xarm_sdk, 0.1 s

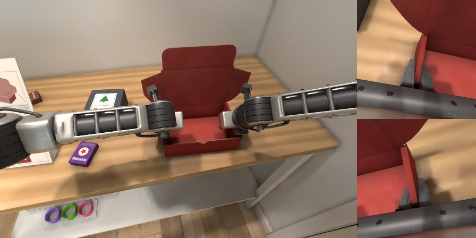R 484 -205 21, 53 2 -85, 3 -100 0, 10. L 478 19 38, 56 2 -82, 4 -100 0, 9. Base. Head -4 49. Camera 112 -4 484, 66 -5 -75, -7 -100 0
right.set_servo_cartesian([483.7, -205.0, 20.8, -180.0, -32.2, 2.0])
right.set_gripper_position(74)
left.set_servo_cartesian([478.3, 19.4, 38.1, 179.9, -34.4, 2.1])
left.set_gripper_position(70)
base.move(0.0, 0.0, 0.0)
head.move(-4.0, 49.0)

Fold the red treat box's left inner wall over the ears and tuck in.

right.set_servo_cartesian([485.3, -206.6, 2.7, -179.9, -33.1, 1.4])
right.set_gripper_position(67)
left.set_servo_cartesian([480.5, 18.3, 20.2, 180.1, -32.8, 1.5])
left.set_gripper_position(59)
base.move(0.1, -0.1, 0.0)
head.move(-4.0, 48.9)
